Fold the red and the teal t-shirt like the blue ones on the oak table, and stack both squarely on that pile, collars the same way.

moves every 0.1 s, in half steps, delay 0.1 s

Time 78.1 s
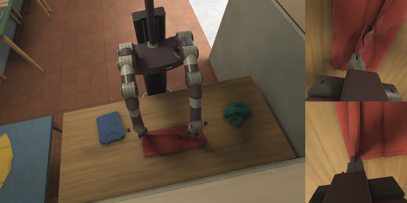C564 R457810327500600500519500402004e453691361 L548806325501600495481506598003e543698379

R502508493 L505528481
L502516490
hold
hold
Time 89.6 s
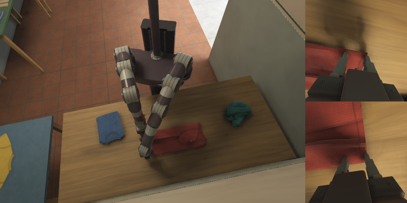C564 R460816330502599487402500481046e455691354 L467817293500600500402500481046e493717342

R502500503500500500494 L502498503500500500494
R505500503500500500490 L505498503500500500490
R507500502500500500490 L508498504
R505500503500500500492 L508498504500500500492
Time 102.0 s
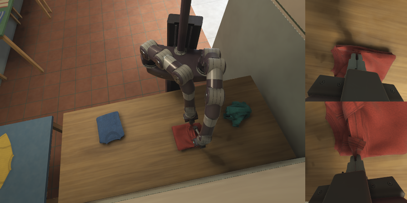C564 R551802347516598489403514480005e525680375 L558803309499600503402500481005e562685343

R519524505 L519524505
R518524506 L517522505
R511512504 L509512505
hold
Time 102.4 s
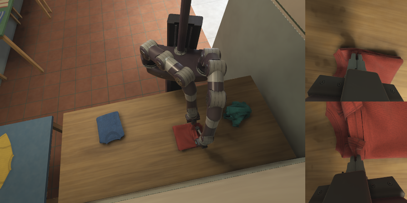C564 R554807348517598490403514480005e528687376 L562808309500600503402500481005e565690342

L498498501
hold
R497500502
hold
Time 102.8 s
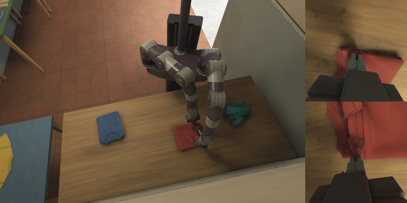C564 R555807348517598489403514480005e529687376 L562809309500600503402500481005e565690342

hold
L498498501
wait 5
L498496501
hold
hold
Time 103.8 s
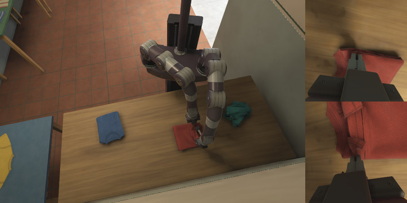C564 R555807348517598489403514480005e529687376 L562809309500600503402500481005e565690342

hold
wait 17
R509496505500500500531 L511498504500500500531
R519496508500500500532 L521496507500500500532
R522492508 L523490507
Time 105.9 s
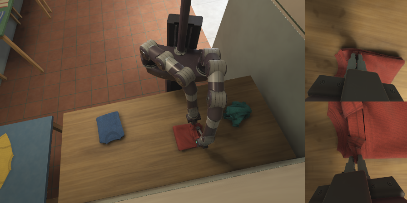C564 R556807348517598489403514480028e529687376 L564809309500600503402500481022e566690342

R519486505 L518486506
R515484506 L515486506
R515484506499500498503 L515486506500500500503
R517486505 L515484506
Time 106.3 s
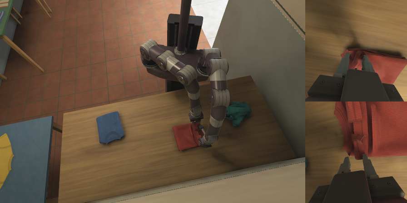C564 R561805349517598489403514480040e531686378 L568806310499600503402500481040e569688343

R517484505 L516484507
R512476506 L515476506
R509466505 L511466504
R509462505 L509462505
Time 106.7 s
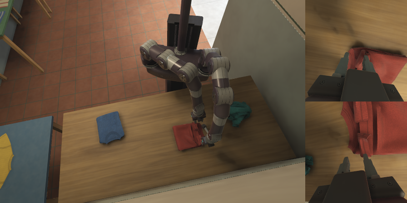C564 R564801350517598489403514480040e533683380 L572802311499600503402500481040e572684343

R505464503500500500504 L502462503500500497504
R476470499502500499500 L474468500502500496500
R444478491500500497504 L445474493501500494507
R430482489499500496500 L430478489501500492500
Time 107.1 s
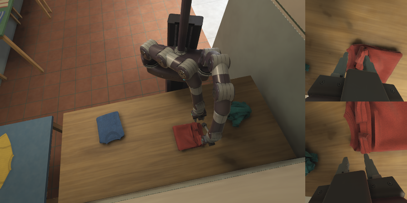C564 R562793349518598489403515480049e531677381 L569795311501600503402502481049e571677345

R430480489501500494504 L427478489501500492504
R430480492 L428478491499500493500
R431482494500498497504 L431478491499500493504
R431482494500498497500e449480482 L433478493499500493500e474502503
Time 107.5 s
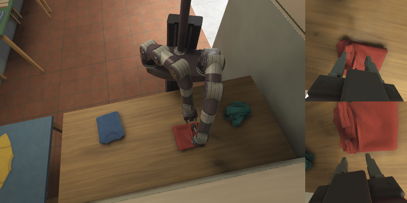C564 R549790347521597489404518480052e521670377 L555791308507600503402507481052e559676346

R431482494502500496504e449480482 L431478491499500493504e453506505
R433484493502500496500e448484483 L430478489501500492500
R435484493500500497500 L434480491499502493500
R461488496499500498500 L461486496
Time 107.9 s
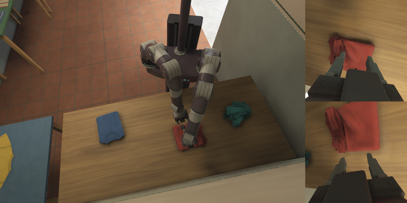C564 R532786344524596490405522480060e509666373 L539786305514599503403514481060e548677348

L487494500500500500500
R501500504
hold
hold
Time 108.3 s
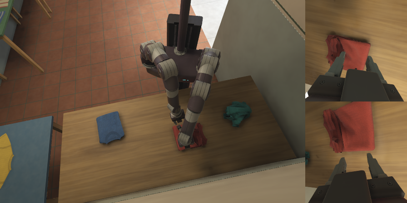C564 R529785344525596490405522480060e505664373 L535785305515599503403515481060e544677348

hold
R495500504
hold
hold
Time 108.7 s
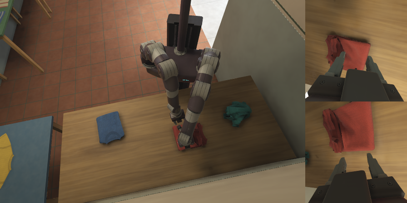C564 R528785344525596490405522480060e505664373 L535785305515599503403515481060e544677348

hold
R510520500496500498481 L512520506500500500481
R522542498493500498463 L522544508500500500463
R526550497492500499500 L525554508
R527550499492502499484 L526554507499500498484
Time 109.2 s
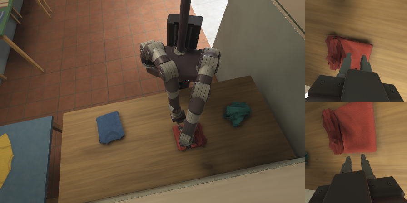C564 R531790343525596488405523479023e507669373 L538790306515599503403515481023e545681347

R524550498492502499500 L526552510
R524548498490500498500 L524550511
R522536502 L522540508
R519528505 L519528505
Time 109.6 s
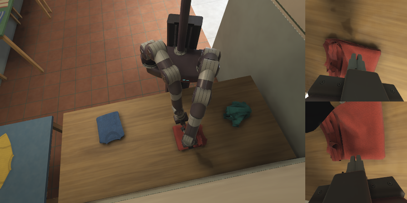C564 R536800342526595483405522479004e510682377 L543801307515599503403516481004e548689345

R518524506 L517522505
R518524506 L518524506
R518524506 L517522505
R518522506 L518522506
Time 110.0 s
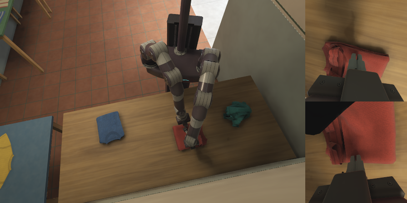C564 R541807343526595481405522478004e513689378 L548809308515599503403515481004e550694344

R521512507 L523512507
R526502507 L527502509
R529498507 L527498509
R529500510 L529498507
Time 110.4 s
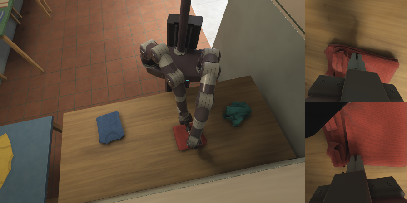C564 R546811343526595481405522479004e517692379 L553812309515599503403515481004e553696344

R529500510 L529498507
R529498507 L530500509
R527498509 L530500509
R527500509 L529498507
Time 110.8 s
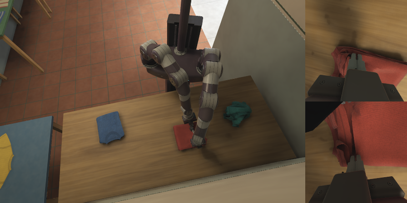C564 R552811345526595481405522479004e522693380 L559812310515599503403515481004e558695343

R527500509 L527498509
R526498510 L526498510
R526498507 L526498507
R525500508 L525498506
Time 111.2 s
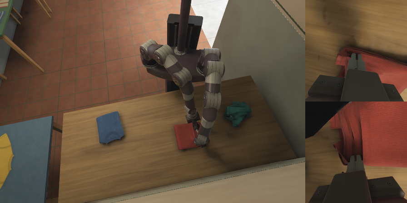C564 R559811346526595481405522479004e526694381 L566813312515599503403515481004e562694343

R526498507 L526498507
R526498507 L526498507
R526500507 L527498509
R525500508 L527498509
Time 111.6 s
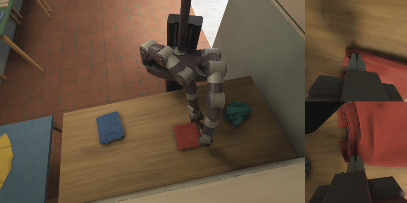C564 R566811347526595481405522478004e531694381 L572813313515599503403515481004e566693343

R525496508 L526498507
R526494507 L526494507
R526494507 L526492507
R522490508 L525490508
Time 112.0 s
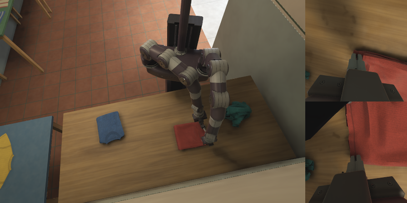C564 R572811349526595481405522478004e535694382 L579812314515599503403515481004e570692343

R515474506 L516474507
R508456504 L508456504
R504448505 L504448505
R498452504501500502508 L498450504500500500508
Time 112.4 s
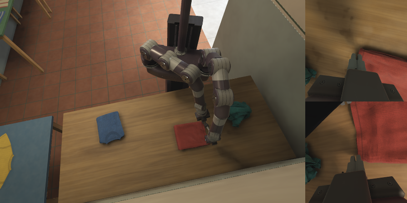C564 R576807349527594480405523478004e537690383 L583808315515599503403515481004e573687344

R482468499 L480466498
R458482495e474480493 L459480494
R447484494501500502508 L448484490500500500507
R432484495 L437482489
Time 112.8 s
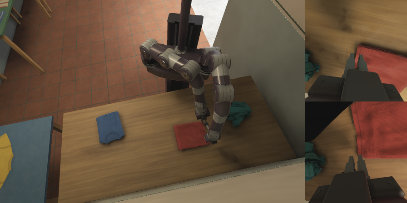C564 R572798349526595481405522478012e535682382 L579800314515599503403515481012e570680345

R425482496499500498507 L430478487500500500508
R421484497 L426476488
R417480495499500498508 L425476486500500500507
R421482494 L423480487
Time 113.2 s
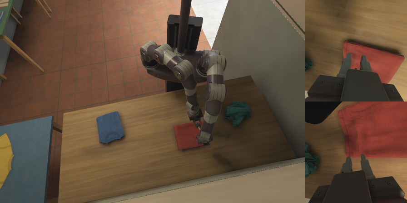C564 R558795346527595481405522478027e524677381 L564795311515599502403515481027e561679346

R423482490500500500507 L425480486501500502508
R423484490 L428478486
R426484490500502503508 L428478486498500501507
R427482492 L425478486498500501500
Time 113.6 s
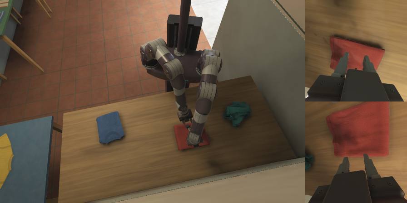C564 R543791344528594481405523478042e512673380 L550792308515599503403516481042e551679347

R431482494 L432480488
R456490497 L458488493
hold
L500498503
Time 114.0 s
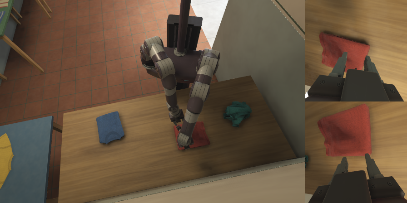C564 R527788342527594481405523479050e503669378 L535788305515599503403515481049e544680348

R502498503
R500498503
hold
R493512501501500502500 L496512501
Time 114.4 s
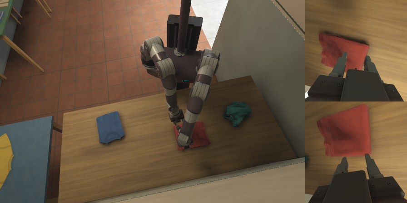C564 R527788342526595481405522479050e503669378 L534787305515599503403515481049e544680348

R486534498505500506500 L487538500
R482550497506500508500 L482554499500500503503
R481554495507500509500 L480560498
R481554495507500509500 L480558498
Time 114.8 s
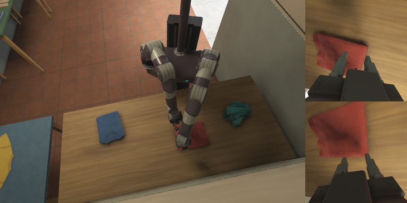C564 R524795342523596484404519480050e503674374 L532795305514599503403514481053e542687347

R480554498507500509500 L479556499498500501500
R484544500505500506500 L483548501
R493530501 L491534502
R498522501498500501500 L500524503
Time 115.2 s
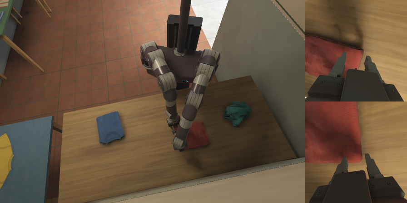C564 R520807340517598490403514480050e505684366 L528808304514599503403514481052e540700346

R500522503 L501522502
R501522502 L501520502
R501522502 L500522503
R500516503 L498516501
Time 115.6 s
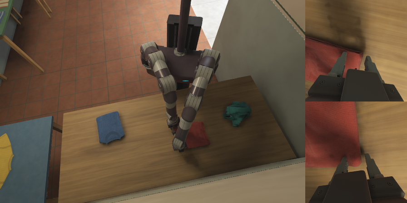C564 R520812340516598490403514480050e505689366 L528813304513599503403514481052e540705346

hold
hold
hold
hold
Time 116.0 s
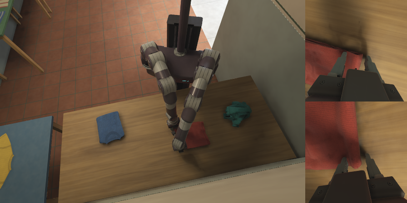C564 R521814340516598490403514480050e505691366 L528815304513599503403514481052e540708346

hold
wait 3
R501502502 L500502503
R501504502
L501502502
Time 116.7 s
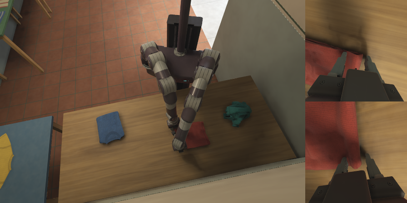C564 R521815340516598489403514480050e505691366 L528816304513599503403514481052e540708346

hold
L500498503
hold
hold
R498502504 L498500501
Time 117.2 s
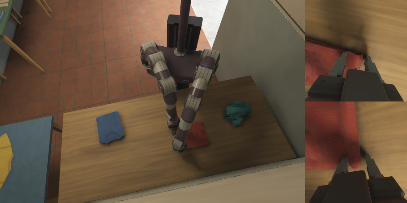C564 R521815340516598489403514480050e505692366 L528816304513599503403514481052e540708346

R498504504 L498502501
L500502503
hold
hold
hold
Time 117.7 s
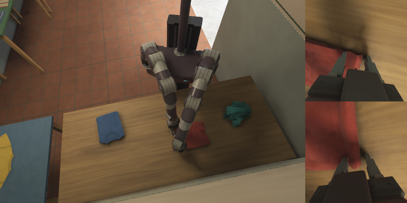C564 R521815340516598490403514480050e505692366 L528817304513599503403514481052e540709346

hold
R500502503 L501502502
R500504503
L500502503
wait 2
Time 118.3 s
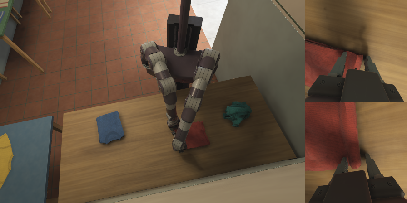C564 R521816340516598489403514480050e505693366 L528817304513599503403514481052e540710346

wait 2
R502502503500500500494 L503498500498500501491
R505502503500500500486 L507498502498500501483
R508502504 L508500504
R507500505500500500491 L508500504500500500492
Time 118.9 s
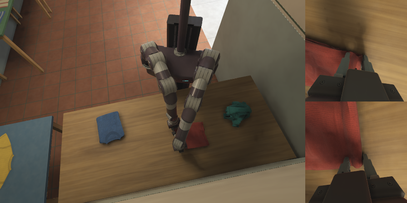C564 R521816340516598489403514480037e506693366 L528817304513599502403513481036e540709346

R507500505 L508500504
R507502505500500500492 L505500503500500500492
R507502505 L507500502
R507500505500500500490 L508500504500502500490
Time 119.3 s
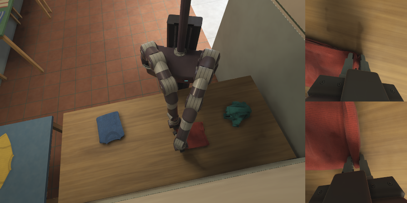C564 R523816341516598490403514480021e507693366 L530817305513599502403513481021e541708346

R508500504 L508500504
R508502504500500500493 L508502504500500500493
R507502505 L510502502
R507504505 L511504504
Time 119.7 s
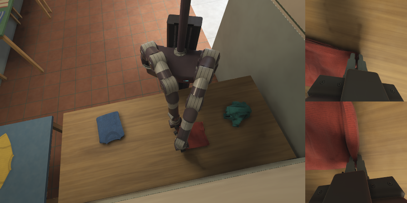C564 R524815341516598489403514481009e508692367 L531817305513599502403513481009e542707346

hold
hold
R501504504500498500495 L502504503500500500495
hold
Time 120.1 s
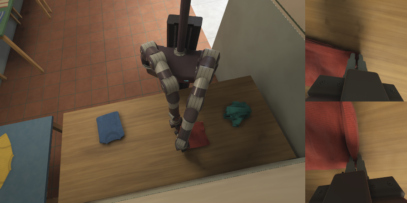C564 R525815341516598489403514481009e508693367 L532817305513599502403513481009e542707346

hold
hold
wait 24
R505482506 L505484503
R508462507 L509462505
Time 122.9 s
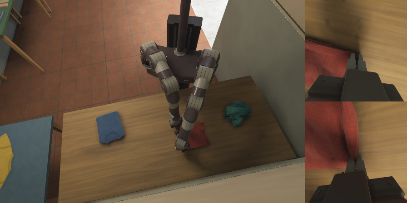C564 R525815341516598489403514480008e508693367 L532817305513599502403513481008e542707346

R509454508 L511452504
R509452508 L508448504
R508452507502502499500 L508448504500500497500
R506452508 L508448504
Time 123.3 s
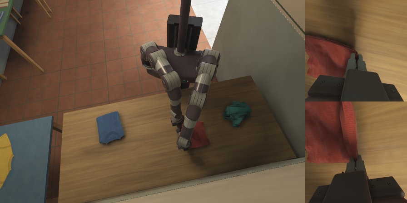C564 R528806341516598489403514480008e510683368 L535807305512599502403513481008e544696346

R506452508 L508450504
R508450507 L510448502
R509446505500498500500 L514444504502496499500
R511442507500494500500 L518440506502494499500
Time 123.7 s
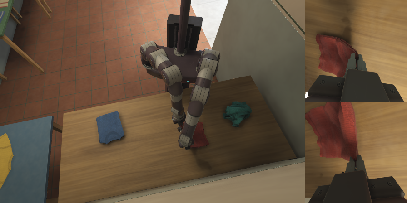C564 R529795342517598490403515481008e511673370 L537796305513599502403514481008e545686347

R512440506500494500500 L521436507500494500500
R511438507500494500500 L521434507500494500500
R511438507499494498500e497450518 L519436508502494499500
R511440507499494498500 L519436508502494499500
